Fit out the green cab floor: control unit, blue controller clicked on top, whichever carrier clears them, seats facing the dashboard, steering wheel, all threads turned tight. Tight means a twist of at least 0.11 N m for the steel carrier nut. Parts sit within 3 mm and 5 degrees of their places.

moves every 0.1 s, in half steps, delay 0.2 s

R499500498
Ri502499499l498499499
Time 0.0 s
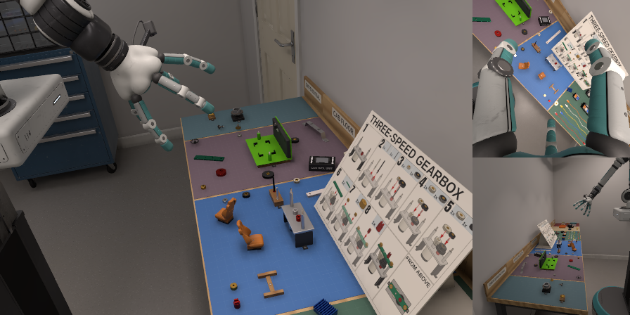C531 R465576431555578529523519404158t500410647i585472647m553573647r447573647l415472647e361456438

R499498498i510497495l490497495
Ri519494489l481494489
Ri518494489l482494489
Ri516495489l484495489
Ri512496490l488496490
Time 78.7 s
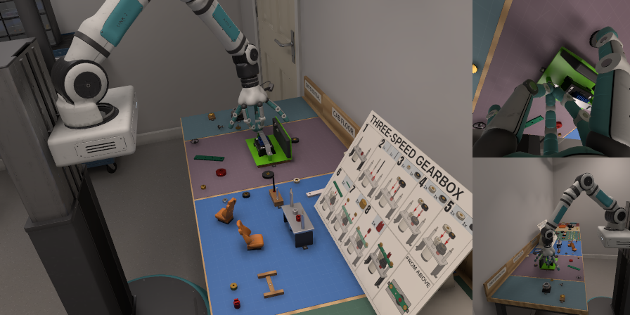C531 R504661566508598483476485404002t500492645i597468641m507507646r494507645l400468639e447522537

R503508497t500512492m491491492r509490492l506502503
R503504497t500511493i498501501m492491493r508491493l504501502
R503496497t500506496i507498496m495495496r505495496l495498497
R503490497499486503500t500498501i513496492m499501500r501501500l488496493
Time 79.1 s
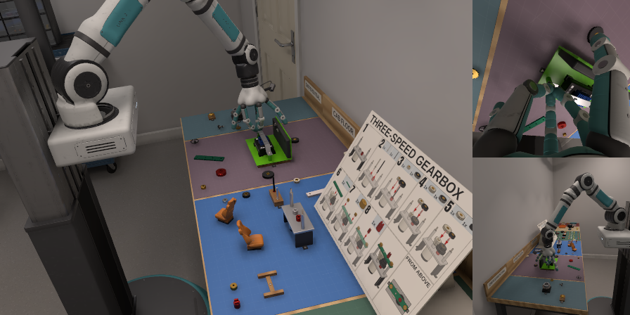C531 R504661566508598483476485404002t500492644i592470643m507507646r494507645l405469642e446522537

R503490497497444508500t500494502i516495489m501504501r499504501l484495489
R501492497492410514500t500494502i515495489r499505501l488496490
R497496497491398516500m501504501
R497498499492394518500l496499496
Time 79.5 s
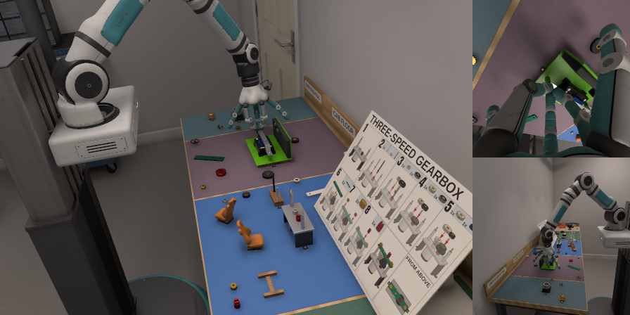C531 R505660566508598483513482403008t500488646i608465634m507509646r492509646l391464633e446521537

R499498498490394519500l498499498
R499498496490394519500l498499498
R497498497490394519500l497499498
R497498499492396518500l496499496
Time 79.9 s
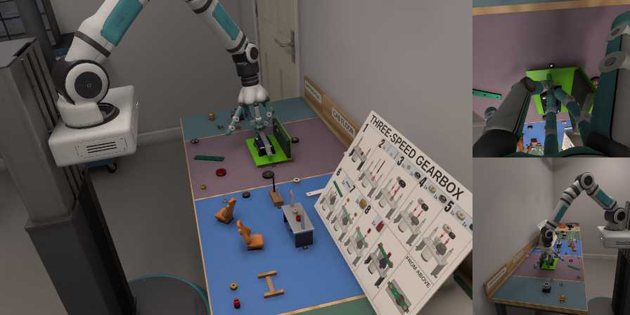C531 R505660566508598483586484451012t500486647i613463629m508511647r492511647l391464633e446521537

R499498498492396518500
R499498498490394519500
R499498498490394519500
R497498499492394518500
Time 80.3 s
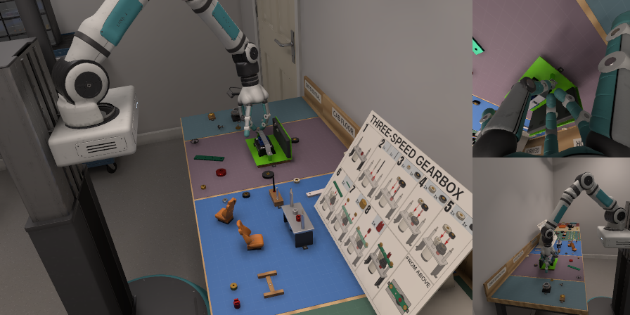C531 R505660566508598483598495518012t500486647i613463629m508511647r492511647l388463630e446521537

R499500496491404516500t500502500m499498500r501498500
R499510496495442510500t500505500m497496500r503496500
R499516498499490503500
R499510498503546492500t500505500m500499500r504496500
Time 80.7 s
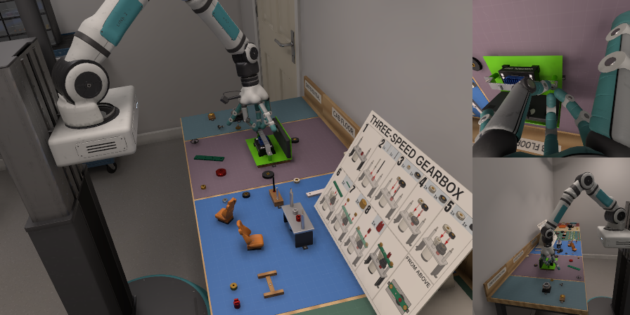C531 R505661566508598483568507573009t500488647i613463629m507510647r492510647l387463629e446521537

R497508497507588484500t500499500m500499499r505494501
R499508496510606481500t500501500m497496498r504495500
R499510496510608481500t500504497i498500501m494493496r504495495l503501503
R497510497510608481500i497501503l504501504
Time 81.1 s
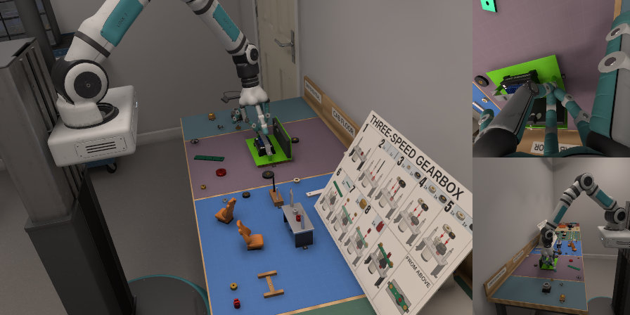C531 R505661566508598483595497530005t500491646i613463629m508510647r494508650l387463629e447522537

R497510499510608481500i497501503m497496498r502496495l505502504
R499510498510608481500t500505498i494502505m497495497r503497497l506502505
R501510497510608481500t500505497i496501503m497494496
R501510497509608479500t500506497i497501502m496493496r506496496l505502504
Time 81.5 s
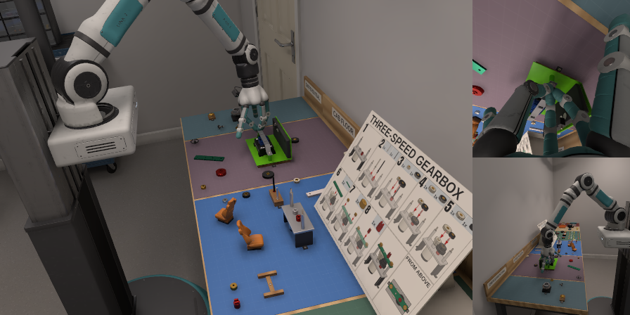C531 R504661566508598483582484445001t500493645i608465634m505508646r493506646l393465634e447522537

R503510497509608479500i496501503r506495495l506502504
R503510497510608481500t500507496i494502504m495492495r507494495l506502504
R502510495510608481500t500508495i494502504m494492494l505502503
R502508495510604481500i495502504r508493494l504501502
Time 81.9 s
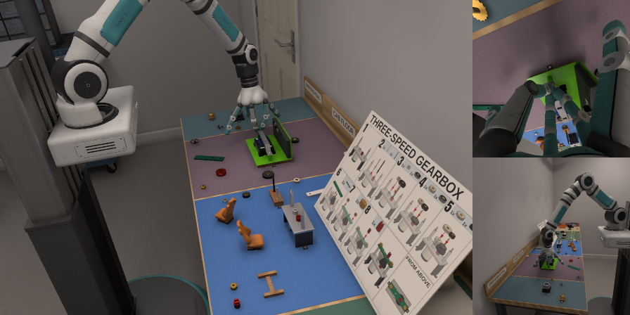C531 R504661566508598483526481405001t500493645i604466636m506507647r493506646l399467638e447522537

R502500495506568487500t500506497i501500500m495494496r506495496l499500500
R503492497502522495500t500499499i507498495m499500498r502501498l492497495
R503492497497468503500t500495501i511497492m501504500r499505500l489496492
R501492497494422511500t500494502i509497492m502505501r499505501l489496491
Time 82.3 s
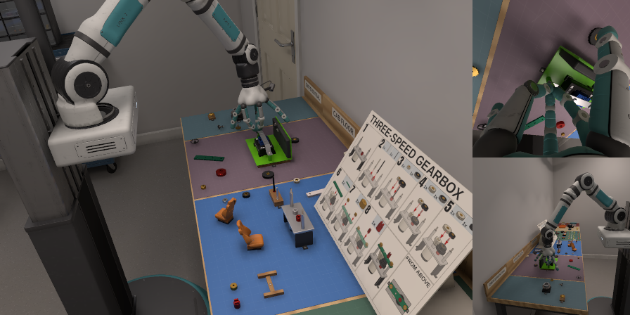C531 R504661566508598483477485404001t500492645i602467638m506506646r493506646l399467638e446521537

R497496497491400516500t500494502i507498494
R497496499492394518500t500497501r500502501
R497498499492394518500t500499500i502499498
R499498498490394519500l499500499
